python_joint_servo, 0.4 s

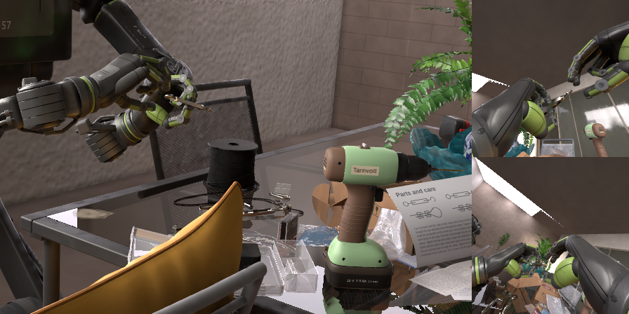R joints 37 19 -12 74 116 -71 -69, 535 -78 254, 13 87 -47, 16 45 88, 24, tips 15 27 124, 24 66 125, 6 66 125, -10 40 66, -21 39 59. L joints 52 9 -93 79 -69 -99 122, 557 8 234, 100 6 0, 2 -29 -96, 0, tips 18 -36 106, 20 -53 108, 6 -45 62, -10 -43 56, -22 -41 51. Torso joints 366. Camera 1436 -1062 481, -57 78 -24, 80 60 7
right.servo_j([0.648, 0.331, -0.211, 1.285, 2.033, -1.238, -1.204])
right.gripper.move(0.024)
right.move_thumb(0.015, 0.027, 0.124)
right.move_index(0.024, 0.066, 0.125)
right.move_middle(0.006, 0.066, 0.125)
right.move_ring(-0.010, 0.040, 0.066)
right.move_little(-0.021, 0.039, 0.059)
left.servo_j([0.908, 0.157, -1.620, 1.376, -1.209, -1.730, 2.132])
left.gripper.move(0.000)
left.move_thumb(0.018, -0.036, 0.106)
left.move_index(0.020, -0.053, 0.108)
left.move_middle(0.006, -0.045, 0.062)
left.move_ring(-0.010, -0.043, 0.056)
left.move_little(-0.022, -0.041, 0.051)
torso.move(0.366)

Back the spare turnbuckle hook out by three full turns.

right.servo_j([0.696, 0.288, -0.209, 1.219, 2.019, -1.324, -1.429])
right.move_index(0.024, 0.067, 0.125)
right.move_middle(0.006, 0.067, 0.125)
left.servo_j([0.908, 0.157, -1.620, 1.377, -1.210, -1.731, 2.132])
left.move_thumb(0.020, -0.047, 0.100)
left.move_index(0.021, -0.042, 0.101)
left.move_ring(-0.011, -0.043, 0.055)
left.move_little(-0.021, -0.041, 0.051)
